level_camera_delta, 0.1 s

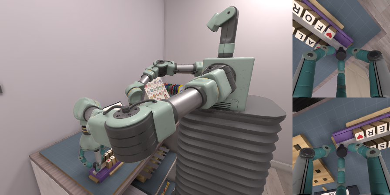R -69 411 690, 0 100 0, -99 0 -14, 34, tips 0 -25 146, 22 13 147, -21 12 146. L -214 411 454, 0 100 0, 62 0 -79, 33, tips 0 24 147, 21 -12 147, -21 -12 147. Base. Camera 492, -1 28 96, 100 2 0

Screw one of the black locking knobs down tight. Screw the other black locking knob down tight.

R500500500500500500493t500504500i496497500m504498500 L500500500500500500492t500495500i495503500m504502500 B500500500
